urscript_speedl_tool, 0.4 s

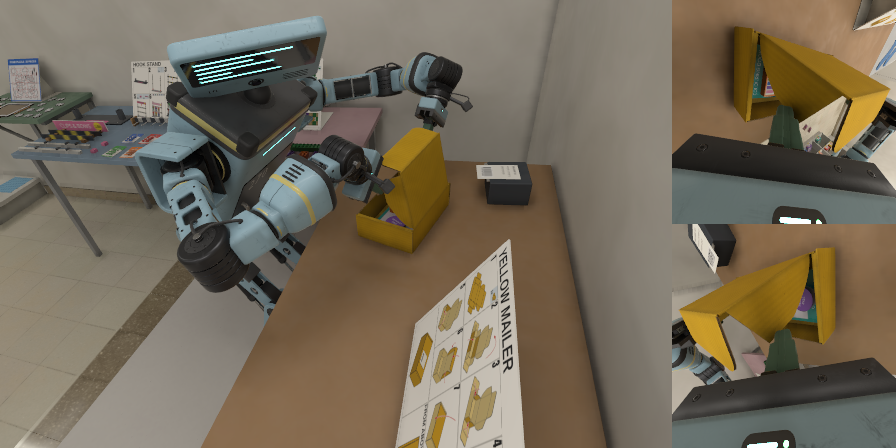R 40 542 814, 36 76 53, -43 64 -63, 0. L 179 545 1008, -37 77 -52, -44 -64 -63, 0. Base. Camera 720, -7 62 78, 99 12 0

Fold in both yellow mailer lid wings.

speedl(in_tool([0.086, 0.080, -0.120, -0.01, -0.01, -0.16]), a=5) # right
rq_move(162) # right
speedl(in_tool([0.084, -0.079, -0.119, -0.01, 0.00, 0.17]), a=5) # left
rq_move(162) # left
set_base([0.000, 0.000, 0.000])
